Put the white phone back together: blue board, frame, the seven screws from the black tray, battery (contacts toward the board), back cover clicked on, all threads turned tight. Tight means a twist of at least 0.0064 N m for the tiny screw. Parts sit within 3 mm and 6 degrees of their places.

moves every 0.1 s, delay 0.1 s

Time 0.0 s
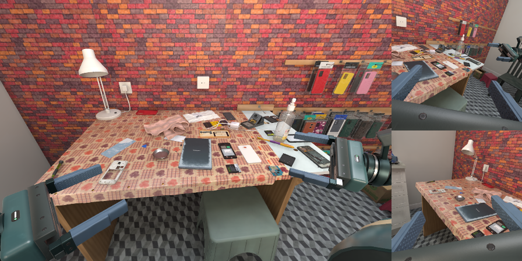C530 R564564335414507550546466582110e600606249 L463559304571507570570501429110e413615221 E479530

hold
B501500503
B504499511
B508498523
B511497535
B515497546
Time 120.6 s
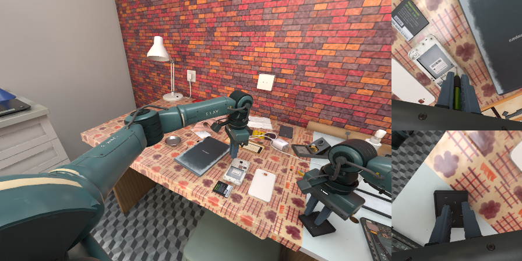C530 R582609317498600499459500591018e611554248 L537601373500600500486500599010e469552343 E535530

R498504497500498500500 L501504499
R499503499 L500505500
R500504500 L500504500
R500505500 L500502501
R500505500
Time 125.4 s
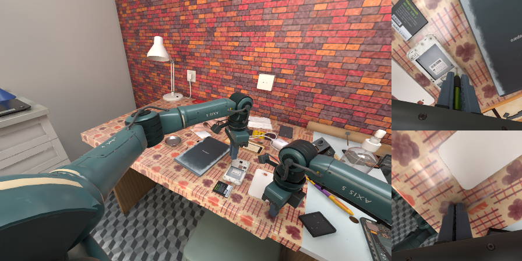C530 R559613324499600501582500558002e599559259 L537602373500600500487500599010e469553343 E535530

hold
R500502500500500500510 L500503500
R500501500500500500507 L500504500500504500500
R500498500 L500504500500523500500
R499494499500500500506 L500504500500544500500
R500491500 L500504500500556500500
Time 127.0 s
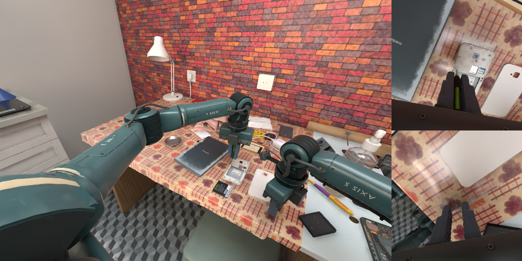C530 R559610324499600501582500558018e599558259 L537602373500600499577499436010e469550343 E535530

L501503500501558500500
L501503500501559500500
L501503501500559499500
L501503501500559499500
L500503500501559499500
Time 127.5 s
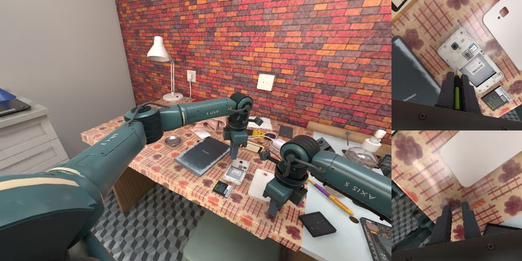C530 R559610324499600501582500558018e599558259 L537602373500600499483499401010e469550343 E535530

L500503500501559500500
L500503500500559500500
L500503500500559500500
L500503500500559500500
L500503500501559500500
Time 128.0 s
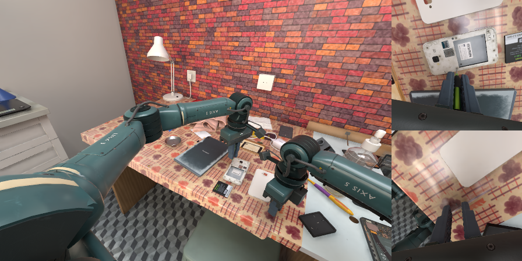C530 R559610324499600501582500558018e599558259 L537602373500600500406500465010e469549343 E535530

L500503500501559500500
L500503500500559500500
L500503500500559501500
L500503500501559501500
L500503500501555500500
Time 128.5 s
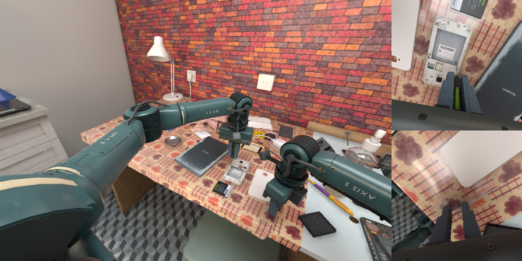C530 R559610324499600501582500558018e599558259 L537602373500600500423500564010e469549343 E535530

L500503500500536500500
hold
hold
hold
R496500505501500501500
R493500509
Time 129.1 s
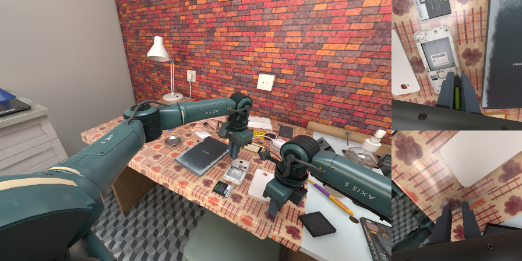C530 R559610324499600501582500558018e599558259 L537602373500600500446500584010e469548343 E535530

R494500508501500501500
hold
hold
hold
hold
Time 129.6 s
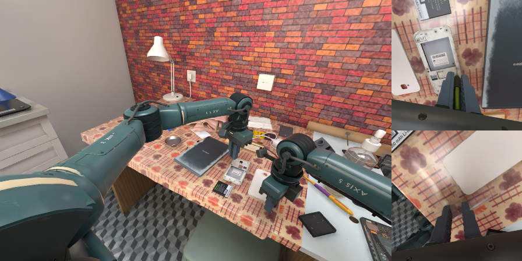C530 R557610326498600503582500558018e597558261 L537602373500600500446500584010e469548343 E535530

R501503500500501500497
R501505500500502500496
R501505500500501500497
R501504501
R500504501500500500497
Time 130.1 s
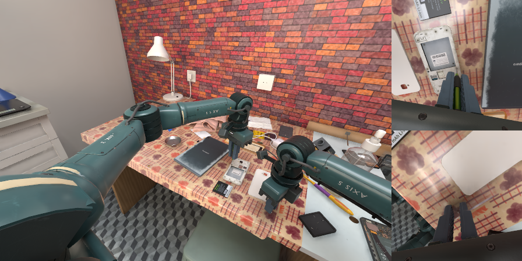C530 R557611326498600503582500557012e598558260 L537602373500600500446500584010e469548343 E535530

R500504500
R500505500
R500505500
hold
hold
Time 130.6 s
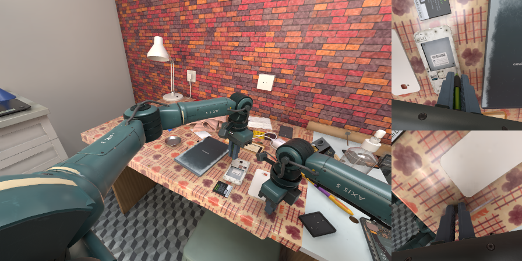C530 R557613326498600503583500556007e597559260 L537602373500600500446500584010e469548343 E535530

R500500500
R501498500
R500498500
R499499501
R499502501
R500504501
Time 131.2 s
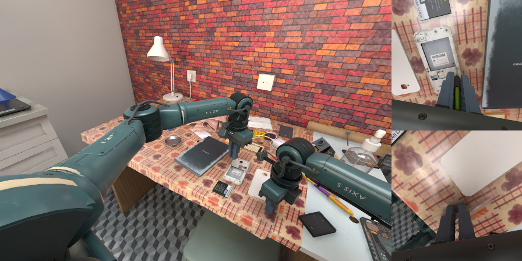C530 R557613326498600503583500556007e597559261 L537602373500600500446500584010e469548343 E535530

hold
hold
R500502500500500500493
hold
hold
hold
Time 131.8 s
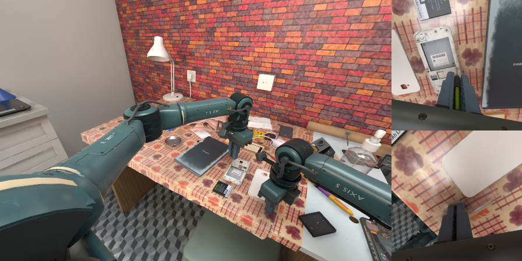C530 R557613326498600503582500557002e597559261 L537602373500600500446500584010e469549343 E535530

hold
hold
R500491502 L500503500500477500510
R499482503501500501500 L500503500499454500507
R495480505507501504500 L500503500499442500500
R493486507513501508500 L500503500499442501500
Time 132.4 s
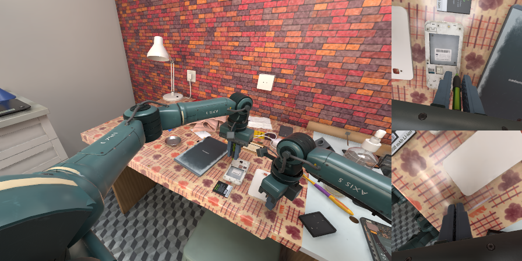C530 R556608327496600507583500556002e599557260 L537602373501600500412501547017e469549343 E535530

R492489509515501510500 L500502500499441501500
R491490510515501510500 L500503500500441500500
R490491510515501510500 L499503500500441500500e497499500
R490491510516500510500 L499503499499441500500
R489493510516500510500 L500502500499441500500
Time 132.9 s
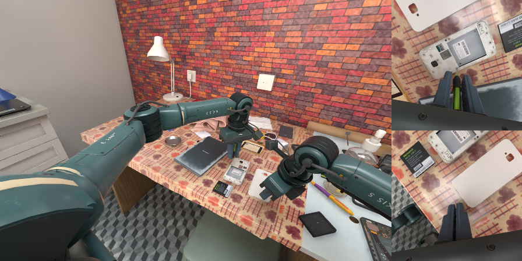C530 R551602332479592534584499555002e606562252 L537602373500600500415500447017e469548343 E535530

R489493510516501510500 L500503500499441500500
R489495510515501510500 L500503500500441500500
R488496510515501510500 L500503500500441501500
R488497511515500510500 L500503500499441500500
R487498511516500510500 L500503499499441500500
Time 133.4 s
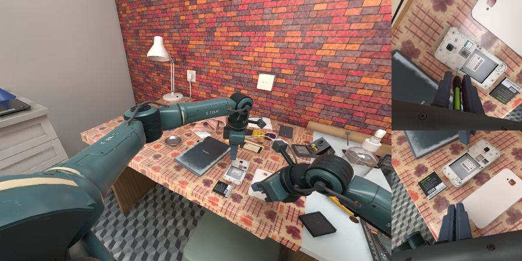C530 R546599337466576556585499553002e608568247 L537602373500600500492500400017e469549343 E535530

R488498511516501510500 L499503500499441500500
R488498510515501511500 L500503499499441500500
R488499509515500511500 L500503500499441500500
R489500509515500510500 L500503500499441501500
R490502509515500509500 L500503500499441501500
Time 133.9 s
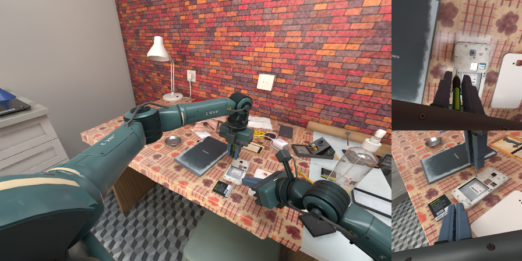C530 R539598343454548575585500552002e606583239 L537602373500600500588499452017e469550343 E535530

R490504510513501508500 L500503499500441501500
R491510509508501506500 L499503500500441500500
R492513509 L499503500499441500500
R496511506 L500503500499441500500
L500503499499441500500
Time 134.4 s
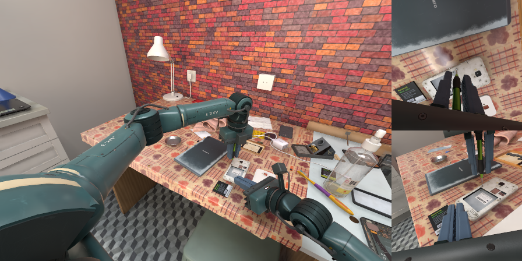C530 R535602347452534581586500551002e601590238 L537602373500600500590500543017e469551343 E535530

L500503499499441501500
L499503500499441501500
L500503500499442501500
L500503500500449500482
L500503500500487500500
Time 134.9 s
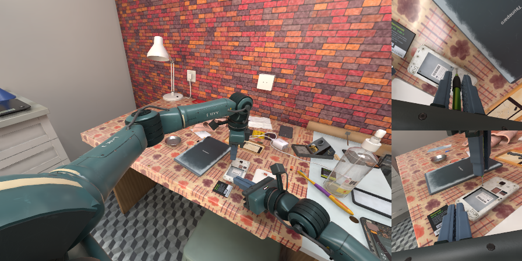C530 R535603347452534581586500551002e600590238 L537602373500600500501500600016e469552343 E535530

L500503500500530500500
L499503500500553500500
L499503500500558500500
L500503500500559500500
L500503500501559500500
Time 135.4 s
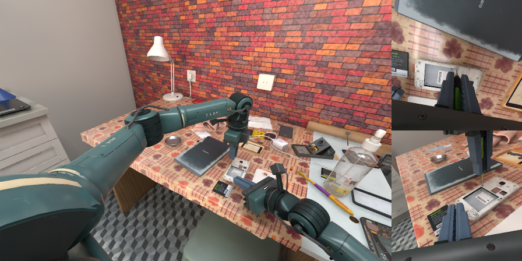C530 R535603347452534581586500551002e600590238 L537602373500600499572500569010e469552343 E535530

L500503500501559500500
L500503500501559500500
L500503501500559500500
L500503500500559500500
L500503500501559500500
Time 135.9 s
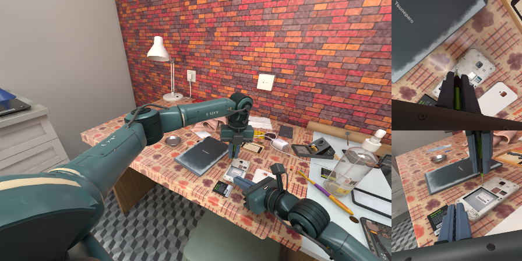C530 R535603347452534581586500551002e600590238 L537602373500600499596500473010e469551343 E535530

L500502500501559500500
L500502501500559500500
L500503501500559500500
L500502500501559500500
L500502500501559499500
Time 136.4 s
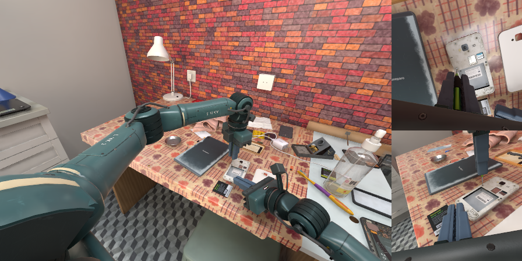C530 R535603347452534581586500551002e600590238 L537602373500600500524500403010e469550343 E535530

L500502500500559500500
L500502500500559500500
L501502500500559500500
L500502500500559500500
L500502500500559500500
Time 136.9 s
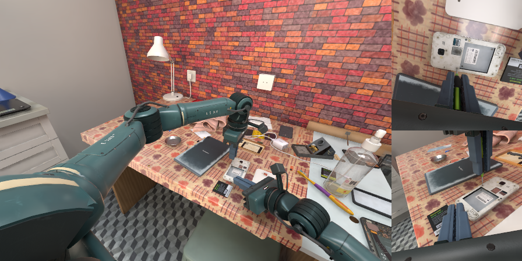C530 R535603347452534581586500551002e600590238 L537602373500600500428500431010e469549343 E535530

L500502500500559500500
L500502500500559500500
L500502499501559500500
L500502499501559500500
L500502500500559500500
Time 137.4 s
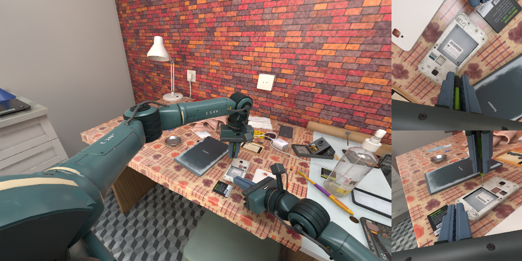C530 R535603347452534581586500551002e600590238 L537602373500600500402500518010e468549343 E535530

L500502500500558501500
L500502500500555501500
L500502500500536500500
L500502500500515500500
hold
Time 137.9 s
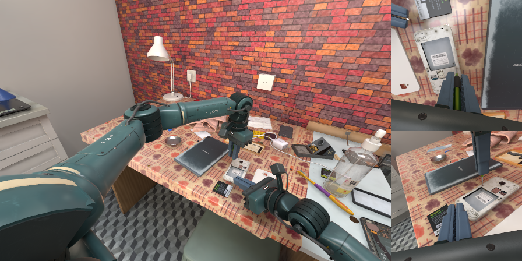C530 R535603347452534581586500551002e600590238 L537602373500600500447501585010e469548343 E535530

hold
hold
L500502500500478500510
L500502500500457500507
L500502500499446500500
L500503500499445500500e500498500
